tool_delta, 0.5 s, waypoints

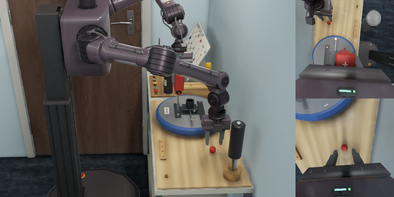R 271 970 1337, 0 100 0, 100 0 3, 46. L 133 779 1532, 1 94 -35, -100 0 -3, 42. Base. Camera 1035, 0 50 87, 100 0 0

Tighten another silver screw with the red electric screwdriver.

R500500500500500500500 L492498518500500501490 B499500500
